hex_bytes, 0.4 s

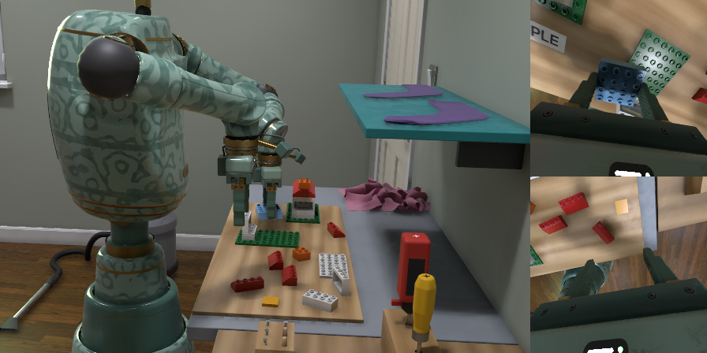R -37 362 1100, 1 100 0, -6 0 -100, 75. L 22 475 1483, 1 100 2, 14 1 -99, 63. Base. Camera 551, 1 25 97, 100 -2 0

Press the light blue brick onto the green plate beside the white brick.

8008008008008008005177C9A8786A7FB80AAA9857800800800
